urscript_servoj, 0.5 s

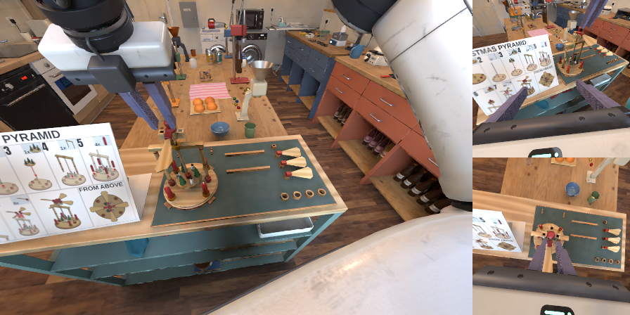R joints 122 6 -90 87 -80 97 94, 461 17 310, 35 -9 -93, -24 -97 0, 25. L joints -21 43 75 138 -70 97 -8, 306 345 261, 65 -51 -56, -54 -83 12, 128. Torso joints 387. Base. Head -21 47. Camera 145 -28 497, 64 -24 -73, -35 -94 0
servoj([2.1225, 0.1050, -1.5643, 1.5170, -1.3950, 1.6949, 1.6367]) # right
rq_move(205) # right
servoj([-0.3652, 0.7592, 1.3045, 2.4071, -1.2188, 1.6974, -0.1426]) # left
rq_move(0) # left
set_torso([0.387])
set_base([0.000, 0.000, 0.0000])
set_head([-0.3601, 0.8131])

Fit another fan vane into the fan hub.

servoj([2.1361, 0.3549, -1.6337, 1.7953, -1.3697, 1.7096, 1.8905]) # right
servoj([-0.3647, 0.7605, 1.3056, 2.4059, -1.2176, 1.6980, -0.1419]) # left
set_base([0.000, 0.000, 0.0001])
